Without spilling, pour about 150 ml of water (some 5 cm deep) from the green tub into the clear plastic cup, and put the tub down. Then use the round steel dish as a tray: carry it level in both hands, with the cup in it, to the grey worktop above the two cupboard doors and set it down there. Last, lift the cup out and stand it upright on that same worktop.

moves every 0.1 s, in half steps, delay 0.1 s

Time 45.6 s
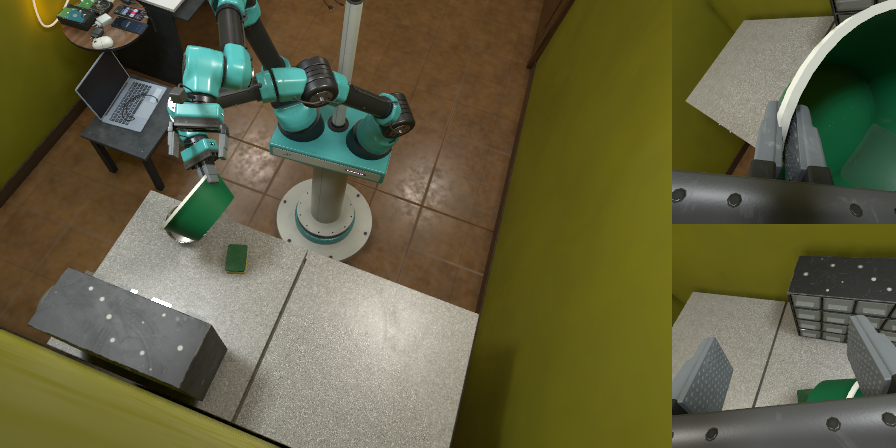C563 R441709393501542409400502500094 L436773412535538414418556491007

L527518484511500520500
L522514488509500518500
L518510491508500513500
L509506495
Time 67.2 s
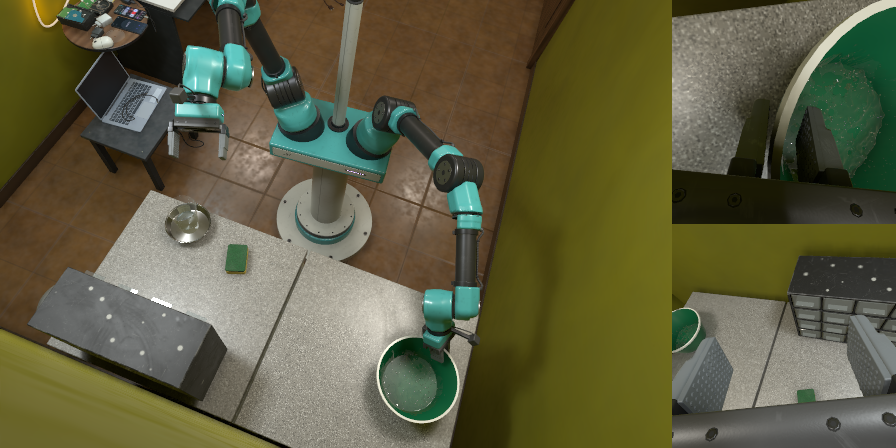C563 R441709393501542409400502500094 L604836312522582447432474431038

hold
R496504497500502498500 L499494504
R483510493504508490500 L496478513
R467520488507514483493 L486460526
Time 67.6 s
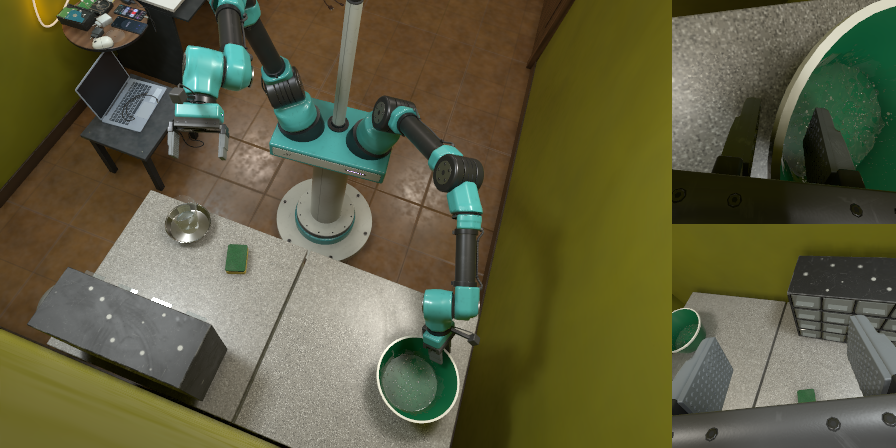C563 R441710392500543410400504502094 L604835313522582447432474431037

R454532486510520475500 L473442540
R443544488513526468488 L453434549500502502500
R439552490516530462500 L425444550497506504500
R437556491517532458493 L400460550497510504500
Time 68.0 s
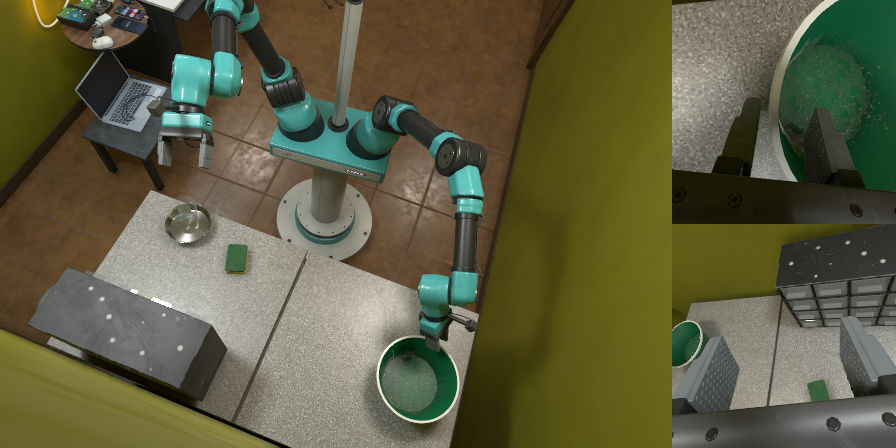C563 R430718389495551414405524519080 L596822321521582446432473432037

R438558494515534456500 L390472551497510506500
R440560496515536456495 L386478552497510506500
R443560499517536458500 L386482550497510506500
R443560501517536458494 L384486552497512508500
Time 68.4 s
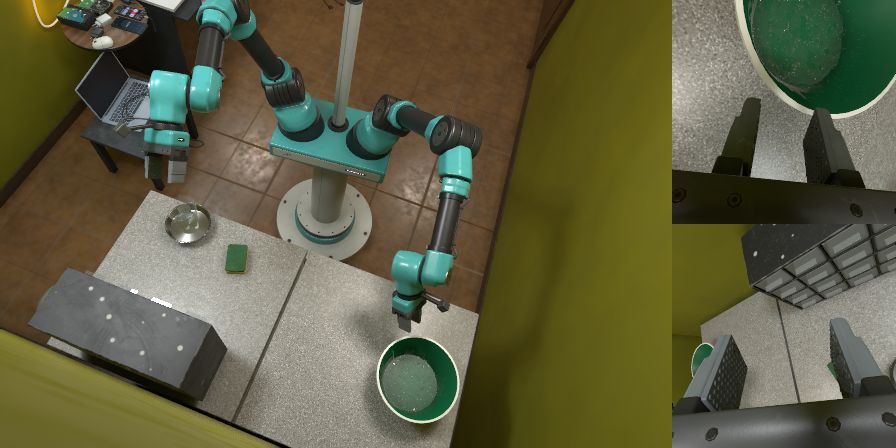C563 R416730388493564423426548546068 L571816333514581442428468439037

R447560503517536460500 L386488554497512508500
R448562506517538460495 L385490556495512505500
R450560508515538460500 L390492555497512506500
R452562508514536462495 L391492557497512506500
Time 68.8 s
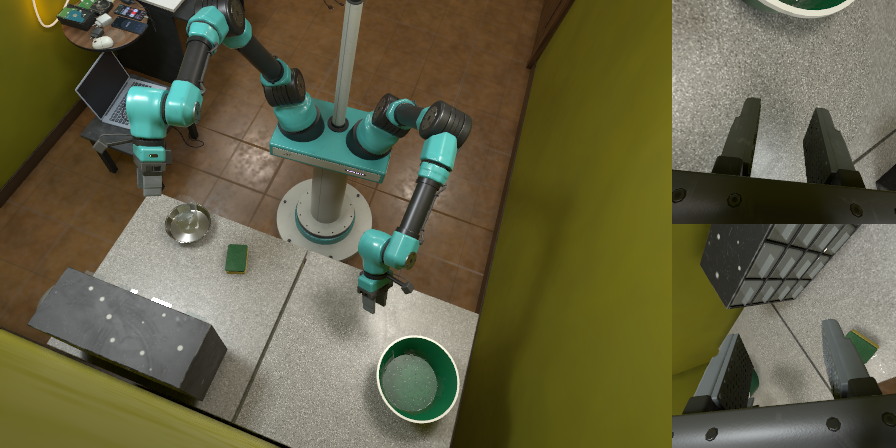C563 R405744389495575434459559570057 L546814345504579439424463447037

R454562511516538462500 L391494559497512508500
R457564513519538461495 L390496561497512508500
R459564515517538460500 L390500563497512506500
R459566515516540462495 L390500565499512506500
